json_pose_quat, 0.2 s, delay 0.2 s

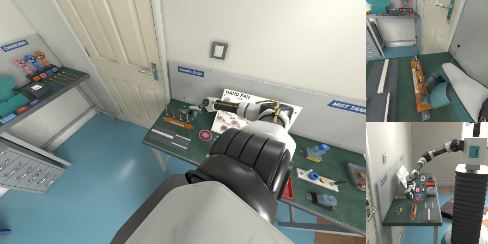R 375 -486 880, 12 51 -85, 97 -23 0, 7, tips 15 31 125, 15 63 126, 7 43 74, -10 40 66, -22 39 60. Base. Head -48 52. Camera 40 -62 1540, 41 -45 -79, -74 -67 0
{"arm": {"position": [0.375, -0.486, 0.880], "rotation": [0.168, -0.755, -0.596, -0.214], "gripper": 0.007, "thumb": [0.015, 0.031, 0.125], "index": [0.015, 0.063, 0.126], "middle": [0.007, 0.043, 0.074], "ring": [-0.010, 0.040, 0.066], "little": [-0.022, 0.039, 0.060]}, "base": [0.000, 0.000, 0.000], "head": [-0.838, 0.908]}

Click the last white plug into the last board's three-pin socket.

{"arm": {"position": [0.375, -0.486, 0.878], "rotation": [0.141, -0.816, -0.508, -0.236], "gripper": 0.008, "thumb": [0.015, 0.030, 0.125], "middle": [0.006, 0.043, 0.074], "little": [-0.021, 0.039, 0.060]}}
